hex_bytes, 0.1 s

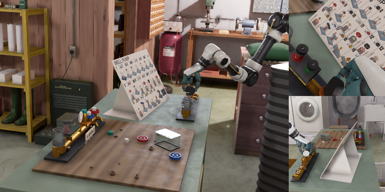R 260 493 1852, 1 100 0, -100 1 -5, 26, tips 13 19 124, 14 75 125, 7 44 64, -10 41 57, -21 41 52. Base. Camera 1482, 1 28 96, 100 -4 0

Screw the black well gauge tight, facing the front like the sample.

7FC80A8017F17F2A74E37800800800800800800800800800800800800800800800800800800
